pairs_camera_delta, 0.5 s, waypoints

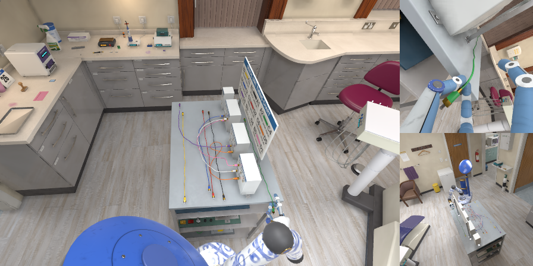R 404 394 1065, -7 -58 81, 86 -45 -25, 43, tips 0 -9 147, 61 36 147, -8 5 147. Base. Camera 1968, 2 -66 -75

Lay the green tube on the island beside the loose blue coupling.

grip=-18 thumb thumb_x=+0 thumb_y=+0 thumb_z=+0 index index_x=-24 index_y=-15 index_z=+4 middle middle_x=+0 middle_y=+0 middle_z=+0
